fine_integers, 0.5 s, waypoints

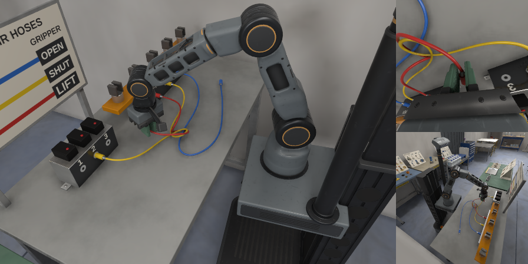R 499 86 933, 8 -5 -100, 47 88 0, 14. Base. Camera 122 696 1551, 24 -70 -68, -96 -29 -4
49872,8589,93267,7449,29634,-407,1438,0,0,0

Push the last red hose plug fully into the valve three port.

55890,14648,91088,2648,30334,-180,41,-6,0,0
